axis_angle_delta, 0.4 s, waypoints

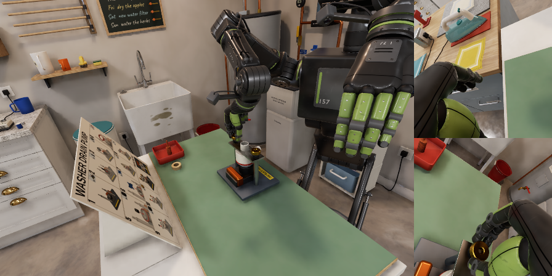R 418 -221 154, 1 1 -100, -53 -85 -2, 18, tips 16 28 124, 24 60 125, 7 62 125, -10 43 56, -22 42 51. L 526 94 304, 0 0 -100, -100 0 0, 96, tips 15 12 123, 21 -106 124, 4 -106 125, -13 -107 122, -28 -104 102. Base. Camera 911 131 496, -62 -61 -49, -64 76 -12

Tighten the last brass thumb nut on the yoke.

right position: -0.1 0.0 0.0; rotation: 0.00 0.01 1.00 9.1; gripper: 1.8; thumb: 0.0 -0.1 0.0; index: 0.0 0.1 0.0; middle: 0.0 0.1 0.0; ring: 0.0 0.0 0.0; little: 0.1 -0.1 0.1
left position: 0.0 0.0 0.0
base: 0.0 0.0 0.0
